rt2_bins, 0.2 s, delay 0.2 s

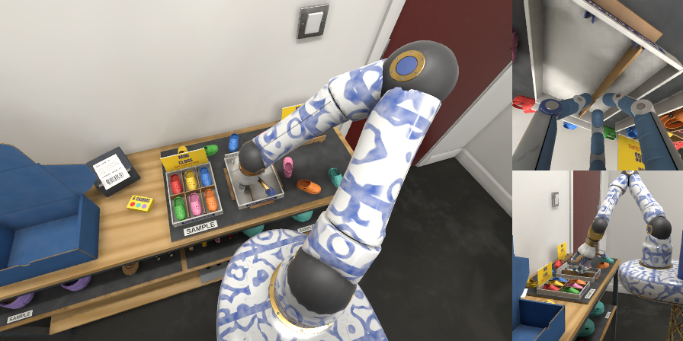R 438 35 51, 41 1 -91, 3 100 3, 19, tips 0 -18 147, 15 8 146, -15 9 146. Base. Head -17 56. Camera 8 130 732, 53 -16 -83, -29 -96 0

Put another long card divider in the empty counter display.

0 142 106 139 139 125 98 218 128 128 128 128 128 128 128 128 128 128 128 128 128 128
